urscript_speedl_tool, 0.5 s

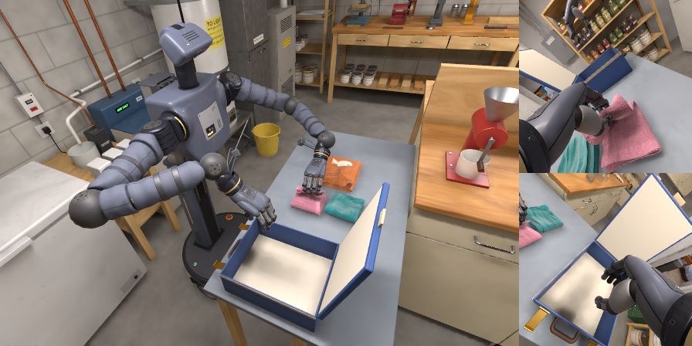R -54 621 527, 0 100 0, 95 0 -33, 36, tips 15 21 124, 21 72 125, 4 72 125, -13 72 122, -28 75 109. L 134 777 797, -17 93 -32, 43 36 83, 6, tips 16 -38 122, 21 -60 125, 4 -59 124, -13 -56 122, -28 -58 109. Base. Camera 854, -6 64 77, 100 9 0

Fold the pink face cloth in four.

speedl(in_tool([0.000, 0.000, 0.000, 0.00, 0.00, 0.00]), a=5) # right
rq_move(160) # right
set_thumb([0.000, 0.000, 0.000]) # right
set_index([0.000, 0.000, 0.000]) # right
set_middle([0.000, 0.000, 0.000]) # right
set_ring([0.000, 0.000, 0.000]) # right
set_little([0.000, 0.000, 0.000]) # right
speedl(in_tool([-0.001, 0.047, 0.035, 0.13, 0.00, 0.01]), a=5) # left
rq_move(255) # left
set_thumb([0.000, 0.000, 0.000]) # left
set_index([0.000, 0.000, 0.000]) # left
set_middle([0.000, 0.000, 0.000]) # left
set_ring([0.000, 0.000, 0.000]) # left
set_little([0.000, 0.000, 0.000]) # left
set_base([0.000, 0.000, 0.000])
